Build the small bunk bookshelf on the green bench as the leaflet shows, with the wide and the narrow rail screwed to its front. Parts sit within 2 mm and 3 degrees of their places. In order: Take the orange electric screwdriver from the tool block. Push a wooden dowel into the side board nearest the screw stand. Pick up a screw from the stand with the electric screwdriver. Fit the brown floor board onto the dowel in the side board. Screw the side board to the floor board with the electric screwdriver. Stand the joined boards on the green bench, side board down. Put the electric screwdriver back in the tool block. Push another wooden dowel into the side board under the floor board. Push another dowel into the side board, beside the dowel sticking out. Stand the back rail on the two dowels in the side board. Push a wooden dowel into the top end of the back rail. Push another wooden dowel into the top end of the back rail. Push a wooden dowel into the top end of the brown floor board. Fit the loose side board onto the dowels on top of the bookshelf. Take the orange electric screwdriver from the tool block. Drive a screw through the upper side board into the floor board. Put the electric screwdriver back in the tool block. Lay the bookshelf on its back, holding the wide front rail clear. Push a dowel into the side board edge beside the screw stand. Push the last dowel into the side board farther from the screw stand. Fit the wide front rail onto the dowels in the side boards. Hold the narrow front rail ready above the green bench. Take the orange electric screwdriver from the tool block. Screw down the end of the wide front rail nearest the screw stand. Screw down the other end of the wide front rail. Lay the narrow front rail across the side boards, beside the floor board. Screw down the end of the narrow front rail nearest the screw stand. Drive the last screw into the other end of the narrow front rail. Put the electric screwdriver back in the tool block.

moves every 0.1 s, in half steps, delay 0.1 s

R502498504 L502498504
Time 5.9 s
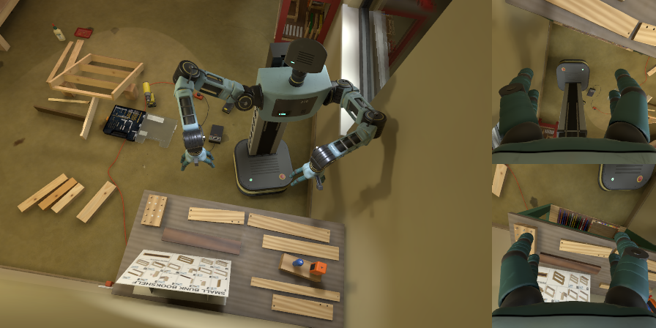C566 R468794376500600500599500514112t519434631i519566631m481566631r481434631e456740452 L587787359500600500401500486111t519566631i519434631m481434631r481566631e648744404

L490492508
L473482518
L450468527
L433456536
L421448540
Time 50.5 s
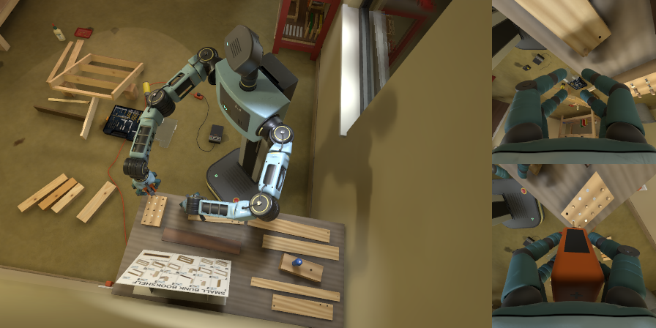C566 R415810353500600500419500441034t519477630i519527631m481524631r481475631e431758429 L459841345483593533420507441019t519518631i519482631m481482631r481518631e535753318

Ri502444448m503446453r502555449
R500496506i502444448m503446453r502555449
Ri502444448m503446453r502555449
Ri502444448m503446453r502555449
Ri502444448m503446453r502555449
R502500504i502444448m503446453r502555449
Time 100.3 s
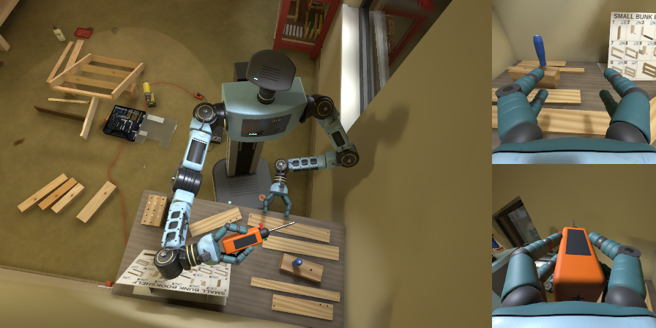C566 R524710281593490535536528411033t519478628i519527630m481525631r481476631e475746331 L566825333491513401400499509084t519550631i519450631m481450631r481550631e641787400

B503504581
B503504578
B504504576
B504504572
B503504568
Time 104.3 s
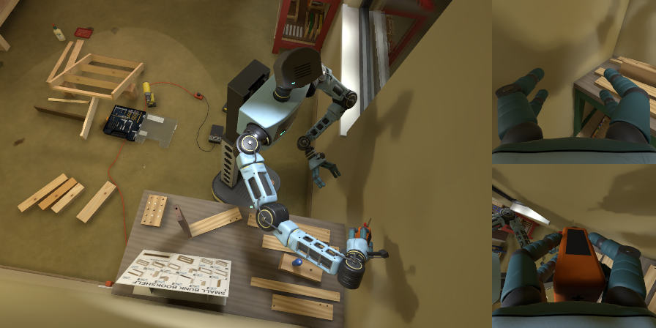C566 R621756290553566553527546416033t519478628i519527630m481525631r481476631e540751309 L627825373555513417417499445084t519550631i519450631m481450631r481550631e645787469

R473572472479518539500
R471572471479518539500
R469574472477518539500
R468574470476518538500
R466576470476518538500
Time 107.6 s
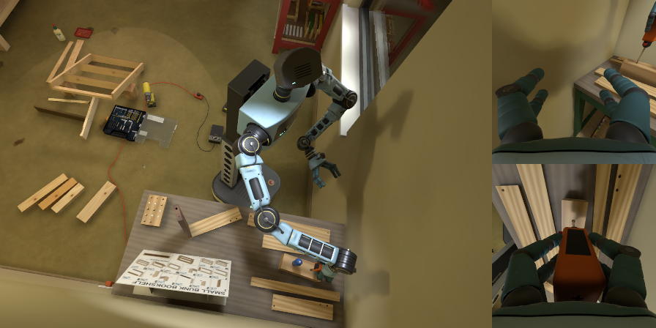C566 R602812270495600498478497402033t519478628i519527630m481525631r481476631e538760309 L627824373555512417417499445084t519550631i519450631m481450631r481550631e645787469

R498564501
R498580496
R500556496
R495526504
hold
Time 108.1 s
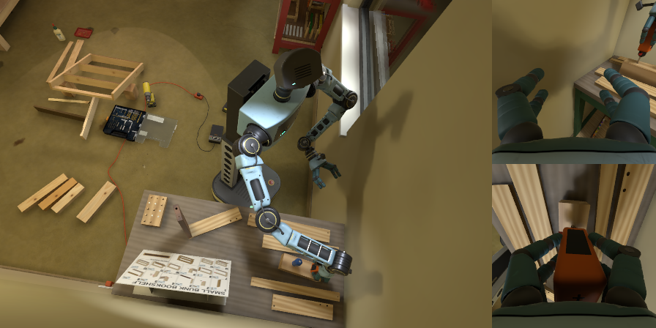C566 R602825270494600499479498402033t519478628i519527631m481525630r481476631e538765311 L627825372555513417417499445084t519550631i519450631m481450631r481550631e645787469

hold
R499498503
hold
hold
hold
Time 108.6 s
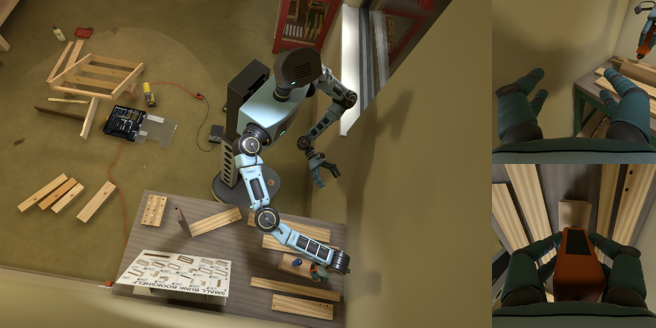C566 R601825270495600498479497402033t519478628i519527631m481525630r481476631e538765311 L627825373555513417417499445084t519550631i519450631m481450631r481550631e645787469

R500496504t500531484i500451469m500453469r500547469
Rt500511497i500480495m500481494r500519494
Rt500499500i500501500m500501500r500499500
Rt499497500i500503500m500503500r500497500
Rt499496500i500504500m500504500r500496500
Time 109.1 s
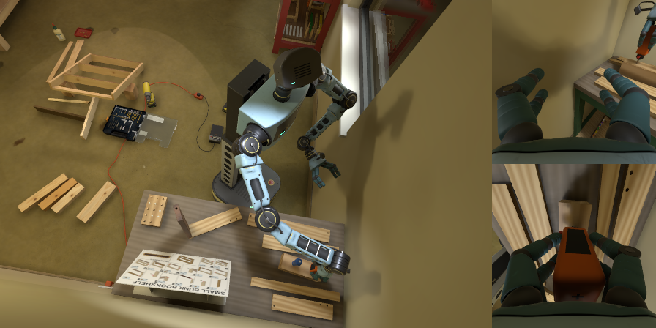C566 R602825270495600498479497402039t519475629i519531631m481527631r481473631e538765311 L627825373555513417417499445084t519550631i519450631m481450631r481550631e645787469

R497496503t499482502i500515500m500517500r500483500
Rt500482502i500515500m500516500r500482500
Rt500488501i500509500m500511500r500488500
Ri500502500r500496500
Rt500499500
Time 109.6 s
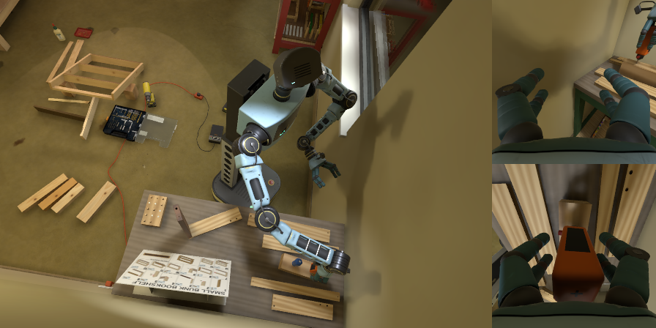C566 R601825270495600498478497402070t519458631i519543631m481542631r481457631e538765311 L627825373555513417417499445084t519550631i519450631m481450631r481550631e645787469

R499494503
R500470504
R502442504e503486497
R504410505e504472494
R504392505e509466494
R504392505
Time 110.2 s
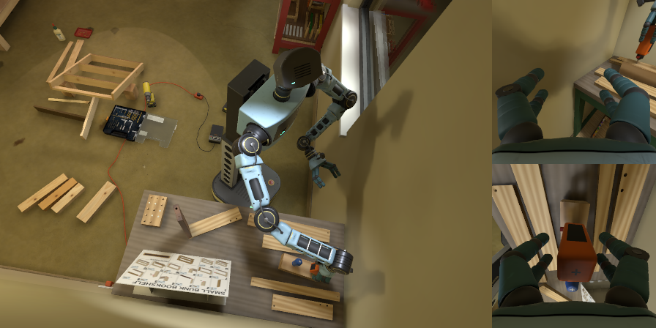C566 R602812271495600498479497402070t519457631i519543631m481543631r481457631e538761309 L627825373555513417417499445084t519550631i519450631m481450631r481550631e645787469

R502408506
R502440504
R500470504
hold
hold
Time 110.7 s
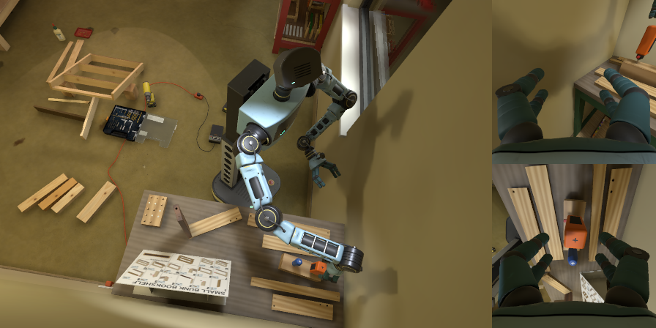C566 R603800271495600498478497402070t519457631i519543631m481543631r481457631e539756309 L627825373555513417417499445084t519550631i519450631m481450631r481550631e645787469

R499498503
hold
L500498504498496501500
L503494507492492501500
L504490509486486502500
L507486512481480501500
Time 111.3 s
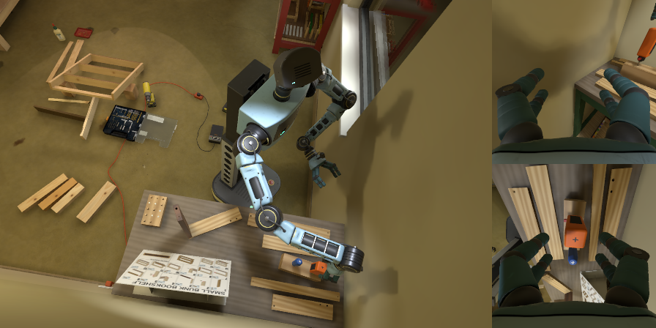C566 R603800271495600498478497402070t519457631i519543631m481543631r481457631e539756309 L628824374558510419419497441084t519550631i519450631m481450631r481550631e644788469

L506486515477476503500
L508484514475474502500
L508486514475476502500
L505486513478478500500
L505490511485484500500
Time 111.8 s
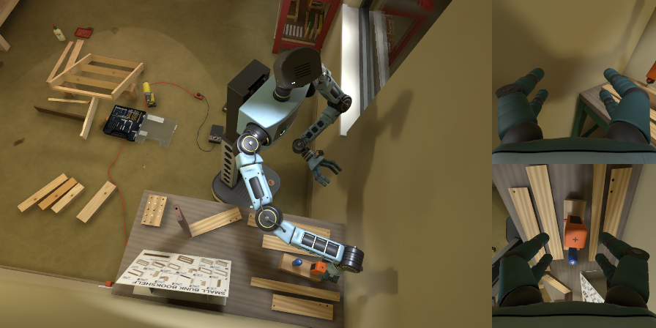C566 R603800271495600498478497402070t519457631i519543631m481543631r481457631e539756309 L630821376571498430430484430084t519550631i519450631m481450631r481550631e639794467

hold
L500498504496496500500
hold
L499498503
hold
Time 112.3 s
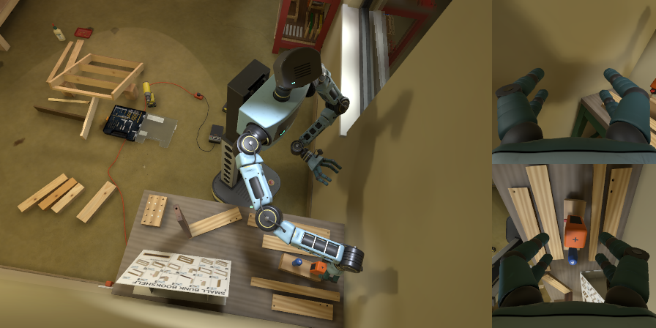C566 R603800271495600498478497402070t519457631i519543631m481543631r481457631e539756309 L630820377574495433433482428084t519550631i519450631m481450631r481550631e638795466

hold
R499490503e505492502 L499492503e504490498
R499478503e505478502 L499478503e504476498
R499460503e505462502 L499462503e502460499
R497446503e504448500 L499446503e503448501
R497434503e504440500 L499434503e504442500
R497432503e504440500 L499434503e504442500
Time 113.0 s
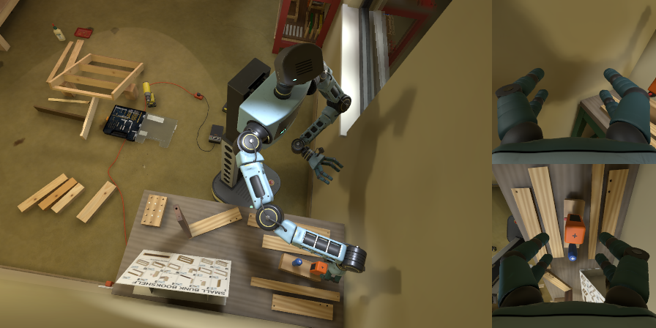C566 R603793271495600498478497402070t519457631i519543631m481543631r481457631e539748309 L630813377574495433433482428084t519550631i519450631m481450631r481550631e638787466

R499438503e507444501 L501440502e503444501
R500446504e505446502 L501446502e500446500
R500446504e505446502 L501446502e500446500
R500446504e504446500 L499446503e500446500
R499446503e505446502 L499446503e500446500
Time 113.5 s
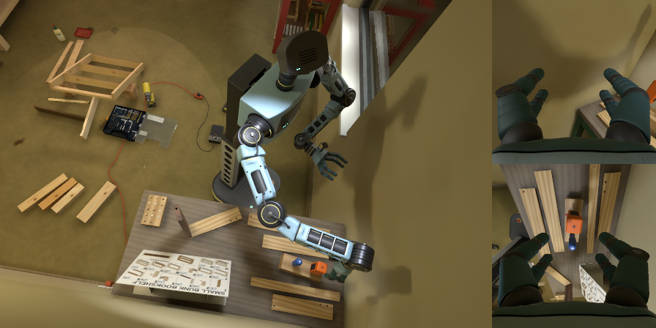C566 R603780271495600498479497402070t519457631i519543631m481543631r481457631e539737309 L630800377574495433433482428084t519550631i519450631m481450631r481550631e639775466

R499444503e505446502 L499446503e500446500
R497446503e505446502 L499448503e500446500
R497454503e503450501 L499456503e499448498
R497470503e503462501 L499470503e498460496
hold
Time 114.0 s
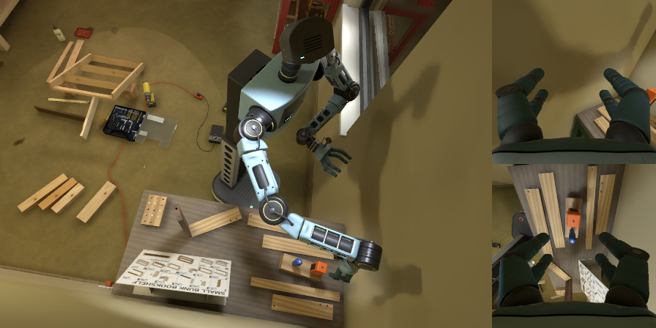C566 R603769271495600498478497402070t519457631i519543631m481543631r481457631e539726309 L630789377574495433433482428084t519550631i519450631m481450631r481550631e638764466

hold
hold
hold
hold
hold
B500500492
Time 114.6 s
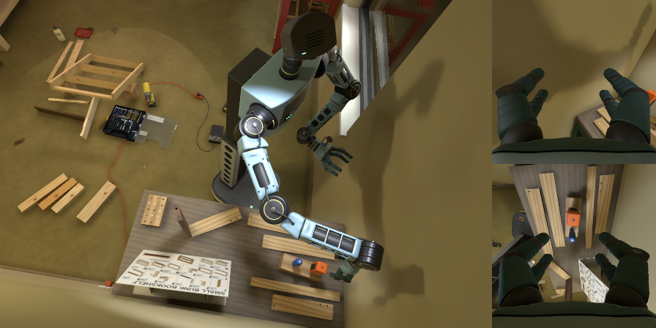C566 R603769271495600498478497402070t519457631i519543631m481543631r481457631e539725309 L630789377574495433433482428084t519550631i519450631m481450631r481550631e638763466

B500499477
B500499460
B500499446
R496498500 B501499436
B501498432
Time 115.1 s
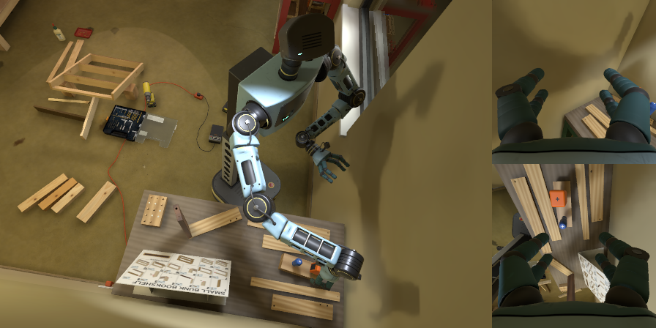C566 R577769263495600499464497407070t519457631i519543631m481543631r481457631e520725310 L621788364563495422423482439084t519550631i519450631m481450631r481550631e642763450

B500498434
B500498442
B500499453
B500500468
B500500484
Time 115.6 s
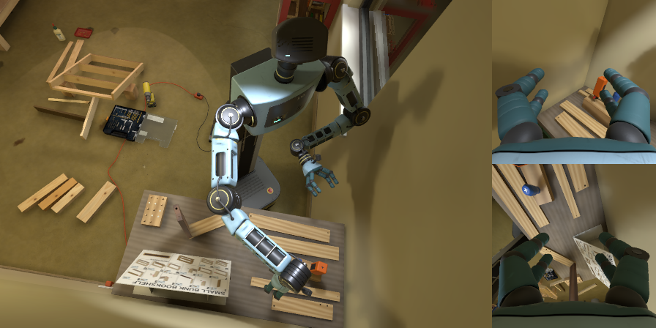C566 R543769258495600500446497416070t519457631i519543631m481543631r481457631e496725316 L605788348546495412413482455084t519550631i519450631m481450631r481550631e644763429

B500500489
B501499479
B501499461
B501499446
B500499436
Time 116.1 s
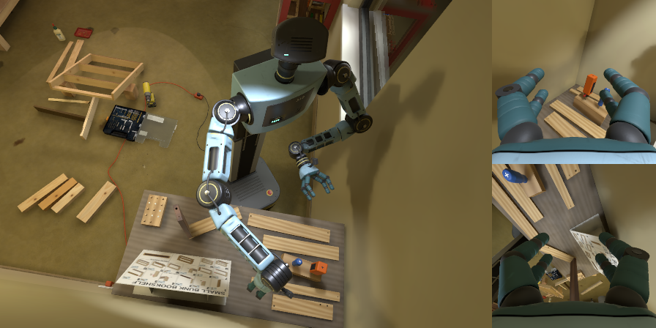C566 R525768258494600501437497422070t519457631i519543631m481543631r481457631e484725321 L597789341536495407408481465084t519550631i519450631m481450631r481550631e643763417

B501498432
B501498434
B501499441
B500500453
B500500468
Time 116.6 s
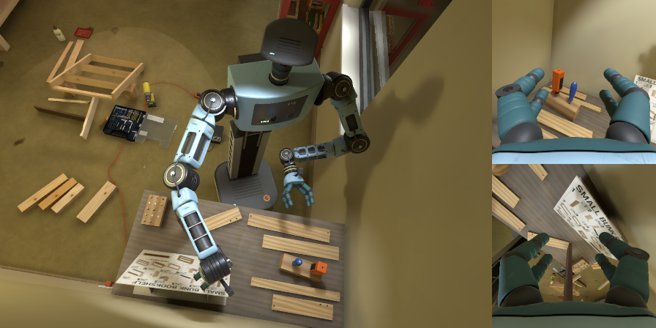C566 R484769266495600502421497439070t519457631i519543631m481543631r481457631e461725335 L573788330514495401402482488084t519550631i519450631m481450631r481550631e637763394

B500499485
B501499489
B501500478
B501500460
B501499445
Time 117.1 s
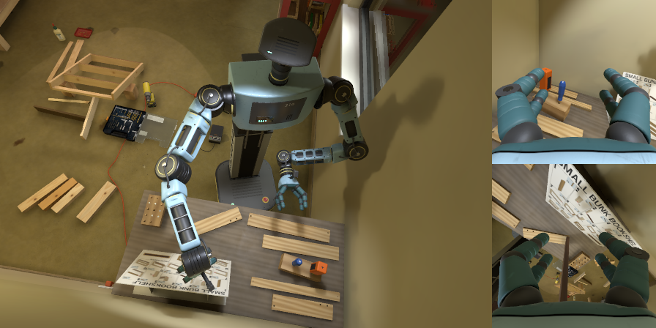C566 R472768270495600502416497445070t519457631i519543631m481543631r481457631e453725342 L566789327506495400402481495084t519550631i519450631m481450631r481550631e634763385

B501499436
B501499433
B501499435
B501499442
B501500455
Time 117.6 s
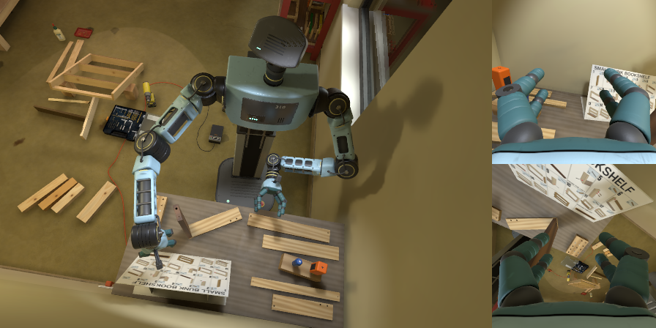C566 R436769290496600503406497466070t519457631i519543631m481543631r481457631e435725364 L541788323483495402403482518084t519550631i519450631m481450631r481550631e620763363

B501500471
hold
hold
hold
hold
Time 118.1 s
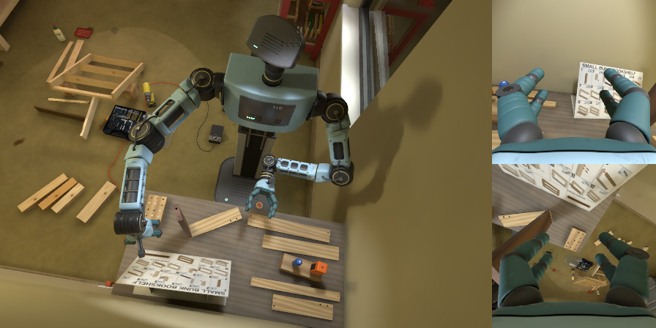C566 R430768295496600503404497471070t519457631i519543631m481543631r481457631e432725369 L536788323478495403404481523084t519550631i519450631m481450631r481550631e617763359

hold
R500502506500502500500t500502500m500499500r500501500
R500518517501510497500t500512500i500489500m500488500r500512500
R498538533502520495500t500512500
R497562551505532491500t500512500i500489500m500488500r500512500
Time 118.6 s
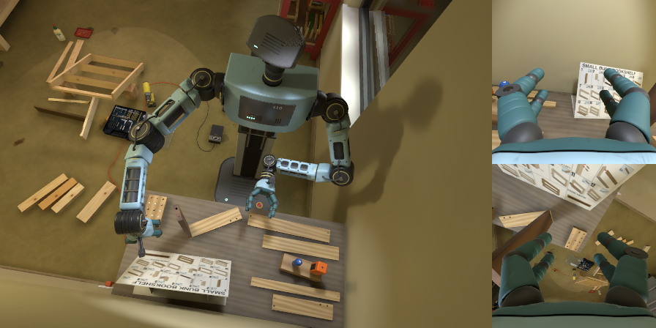C566 R429771297497600504403498476054t519467631i519536631m481535631r481464631e430727371 L536788323478495403404482523084t519550631i519450631m481450631r481550631e617763359

R495576562507540491500t500512500i500488500m500488500r500512500
R494586569509544490500t500512500i500488500m500488500r500512500
R494588569510544492500t500507500i500487500m500488500r500513500
R494588569510544492500t500505500i500494500m500494500r500506500
R496588569510544492500t500503500i500494500m500496500r500505500
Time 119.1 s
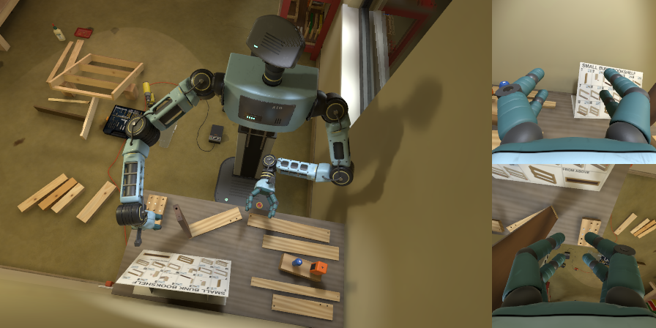C566 R428789311506599509400505507024t519481631i519520632m481519631r481480631e423735382 L536788323477495403404482523084t519550631i519450631m481450631r481550631e617763359

R496588569511546491500t500511496i500484494m500485494r500515494
R494588571512546493500t500501500i500497499m500498499r500503499
R494586569514546492500m500502501r500498501
R494586569515544494500
R496588569515544494500i500503501r500497501
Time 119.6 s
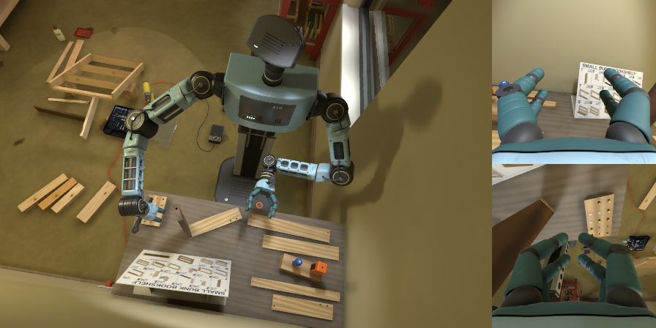C566 R427809325516598515409509541016t519483631i519515630m481516631r481484631e420741393 L536788323477495403404482523084t519550631i519450631m481450631r481550631e617763359

R496588569516544496500
R494588569516544496500
R496588569517542495500
R494588569517542495500
R497590566518540497500
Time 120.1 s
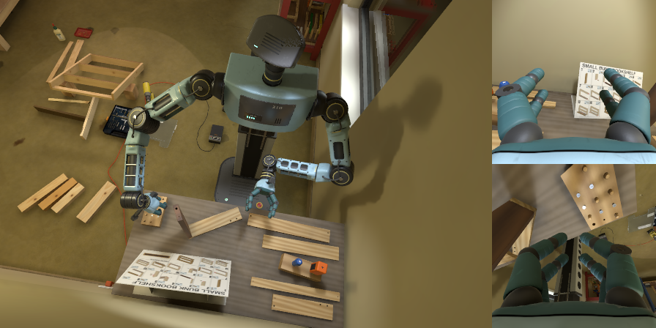C566 R425828340526594520427505568017t519483631i519517631m481517631r481483631e420746399 L536788323477495403404482523084t519550631i519450631m481450631r481550631e617763359

R496586554514534498500
R498578538509522501500
R499552520504512500500
R502526510
hold
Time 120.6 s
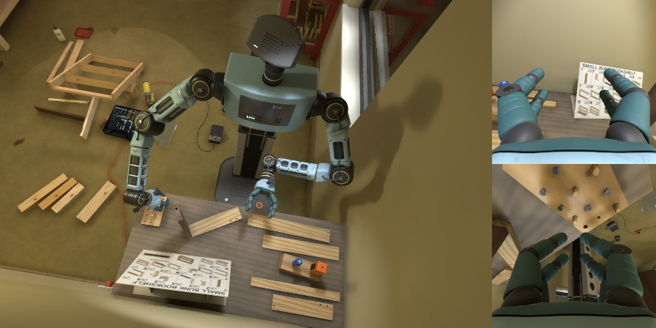C566 R425843348530592523440500580018t519483631i519517631m481517631r481483631e424752399 L536788323478495403404482523084t519550631i519450631m481450631r481550631e617763359

hold
hold
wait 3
R502498499
hold
hold
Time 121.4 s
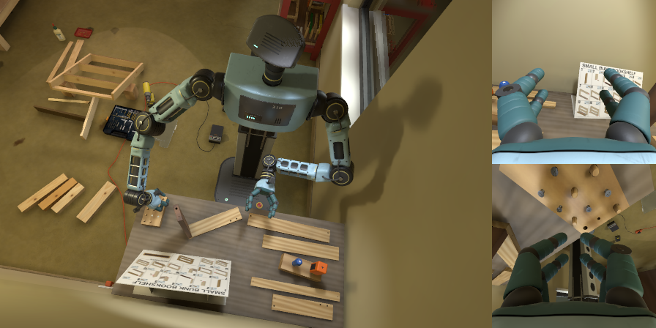C566 R425843347530593523440500580018t519483631i519517631m481517631r481483631e424752399 L536788323478495403404482523084t519550631i519450631m481450631r481550631e617763359

hold
R503514501
R503532503
R503544503
R502544504
R502532504
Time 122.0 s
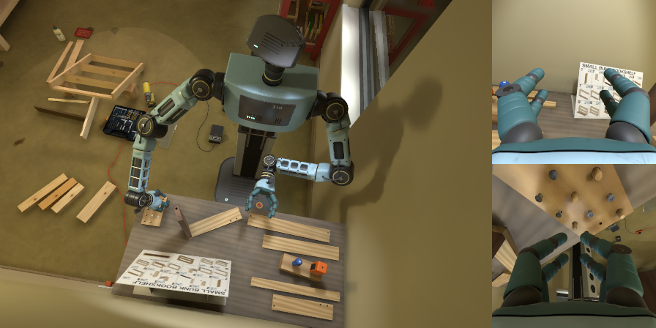C566 R425849348531592523440500580018t519483631i519517631m481517631r481483631e428755395 L536788323478495403404482523084t519550631i519450631m481450631r481550631e617763359

hold
hold
hold
hold
hold
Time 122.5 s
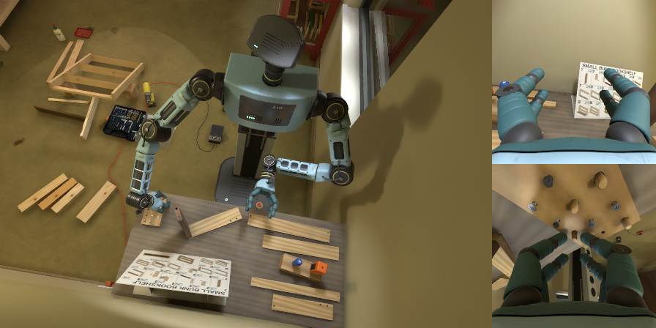C566 R425852348530593523440500580018t519483631i519517631m481517631r481483631e429756394 L536788323478495403404482523084t519550631i519450631m481450631r481550631e617763359

hold
Rt500505500i500496500m500494500r500505500
R503498501
Rt500505500i500496500m500494500r500505500
Rt500505500i500496500m500494500r500505500
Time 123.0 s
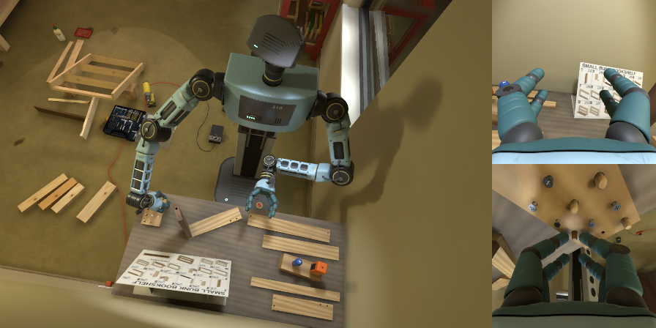C566 R425852348530593523440500580010t519487631i519514631m481512631r481487631e429756394 L536788323478495403404482523084t519550631i519450631m481450631r481550631e617763359

Rt500505500i500496500m500494500r500505500
Rt500505500i500496500m500494500r500505500
Rt500499500i500501500r500505500
Rt500502499i500497499m500497499r500502499
Rt500505498i500492497m500493496r500506497
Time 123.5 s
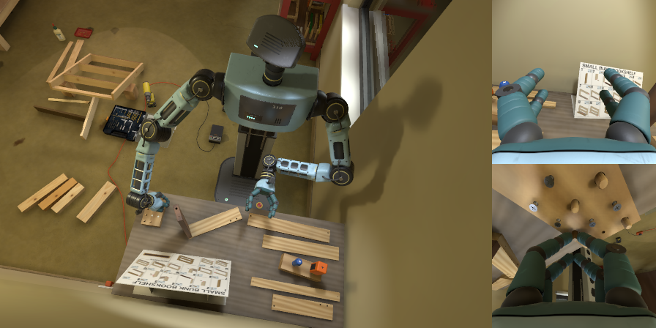C566 R425852348530593523440500580006t519490631i519512631m481506632r481492631e429756394 L536788323478495403404482523084t519550631i519450631m481450631r481550631e617763359

Rt500507497i500490496m500492495r500507496
Rm500492496
Rr500507497
hold
Rt500505498
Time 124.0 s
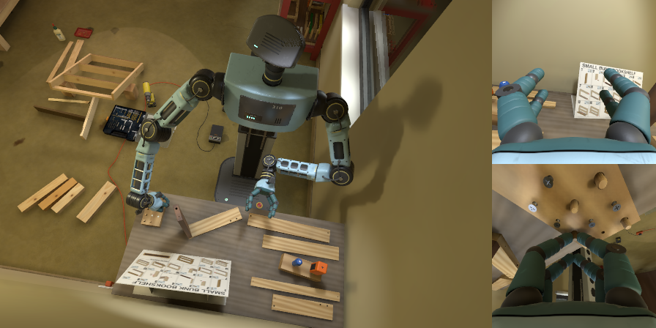C566 R425852348530593523440500580003t519492631i519511631m481505631r481493630e429756394 L536788323478495403404482523084t519550631i519450631m481450631r481550631e617763359

hold
Ri500492497m500494497r500506497
Rt500503499i500495498m500496498r500504498
R503478501
R503450501i500494498r500504499
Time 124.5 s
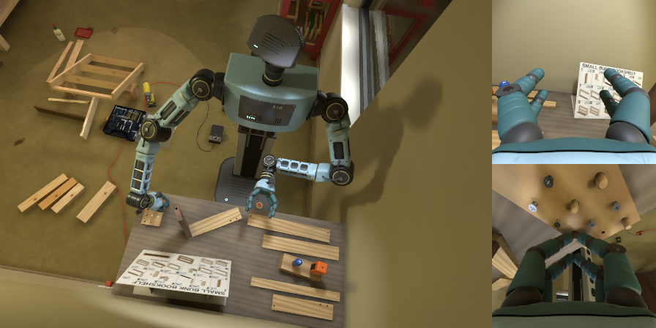C566 R425852348530593523440500580004t519491631i519511631m481506631r481493630e429756395 L536788323478495403404482523084t519550631i519450631m481450631r481550631e617763359

R519428510
R543422521
R576438534
R602462543t500504499i500493498m500494498r500505498
R620484546t500505498i500492497m500493497r500506497
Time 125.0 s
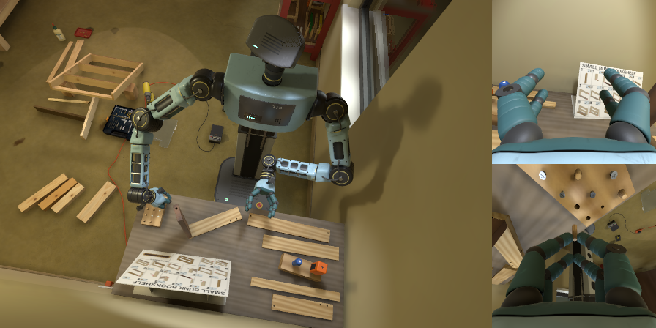C566 R433839351529593522440500580004t519491631i519511631m481506631r481493631e420748406 L535788323478495403404482523084t519550631i519450631m481450631r481550631e617763359

R628494543i500491497r500507497
R632498537501502497500t500506498i500491496m500492497
R632500528
R633500519
R635502508t500505498i500492497m500494497r500506497e534544484
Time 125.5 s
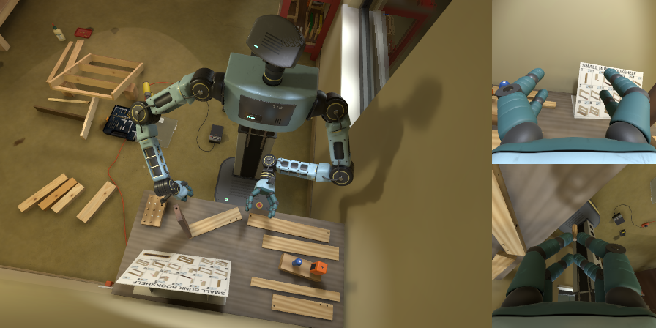C566 R462838359530593522440500580003t519492631i519511631m481505631r481493631e420751409 L536788323478495403404482523084t519550631i519450631m481450631r481550631e617763359

R633502492t500503499i500494498m500496498r500504499e545552473
R629504478
R623506459500502500500
R617508444r500504498
R610508430
